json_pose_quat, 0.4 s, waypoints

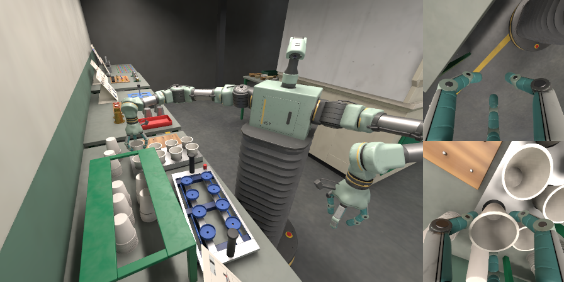R 411 -672 122, 0 -1 -100, 48 88 -1, 62, tips 0 -39 147, 34 20 147, -33 19 146. L 391 319 193, 0 0 -100, -72 -69 0, 48, tips 0 32 146, 27 -16 147, -28 -16 147. Base. Camera 972 207 708, -73 -48 -49, -56 83 2
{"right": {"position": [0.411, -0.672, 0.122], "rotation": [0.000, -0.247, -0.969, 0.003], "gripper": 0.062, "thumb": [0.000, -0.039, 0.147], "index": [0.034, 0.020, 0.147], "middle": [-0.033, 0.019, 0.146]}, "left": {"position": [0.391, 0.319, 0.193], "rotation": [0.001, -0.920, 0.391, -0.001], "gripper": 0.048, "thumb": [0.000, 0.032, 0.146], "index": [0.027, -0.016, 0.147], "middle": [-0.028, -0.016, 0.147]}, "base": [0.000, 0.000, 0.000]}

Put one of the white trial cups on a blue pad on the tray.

{"right": {"position": [0.397, -0.606, 0.206], "rotation": [0.003, -0.245, -0.969, -0.001], "gripper": 0.048, "thumb": [0.000, -0.038, 0.146], "index": [0.031, 0.018, 0.146], "middle": [-0.031, 0.018, 0.146]}, "left": {"position": [0.391, 0.320, 0.193], "gripper": 0.049, "index": [0.027, -0.017, 0.147]}}
